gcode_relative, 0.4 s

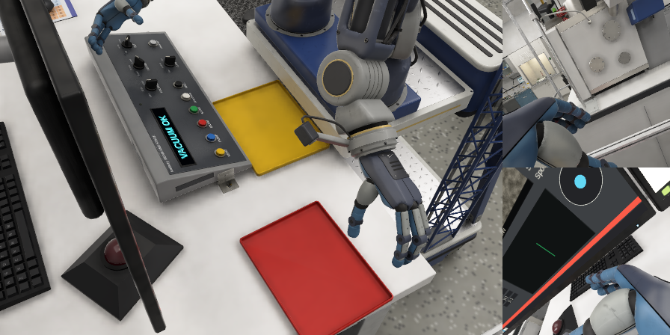R 627 -137 964, 19 98 5, 94 -17 -31, 81, tips 13 -10 103, 18 89 104, 3 90 105, -11 90 102. L 469 493 999, 36 37 -86, 23 -92 -31, 61, tips 13 -3 105, 18 -77 106, 3 -77 105, -10 -78 102. Camera 762 704 1565, -28 -55 -79, -89 46 0

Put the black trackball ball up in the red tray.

T2 G91 G1 X63.0 Y-31.4 Z-23.6 A5.6 B3.3 C-15.1 S63.3
T2 M100 (thumb) -1.4 14.4 -1.1
T2 M100 (index) 0.0 -6.7 -1.3
T2 M100 (middle) 0.0 -4.2 0.0
